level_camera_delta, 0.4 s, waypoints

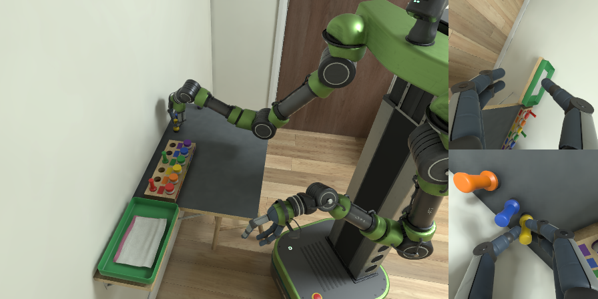R -230 986 1227, -17 98 3, 69 14 -71, 6, tips 0 -11 145, 12 12 146, -12 13 147. L 92 883 545, -67 71 -23, -67 -71 -23, 60, tips 0 39 145, 12 -38 146, -12 -38 147. Base. Camera 1045, 0 69 72, 100 0 0

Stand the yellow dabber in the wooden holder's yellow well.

R500493500500500500494t500506498i500495498m500494498 L500500500500500500501t500500500i500500500m500500500 B500500500
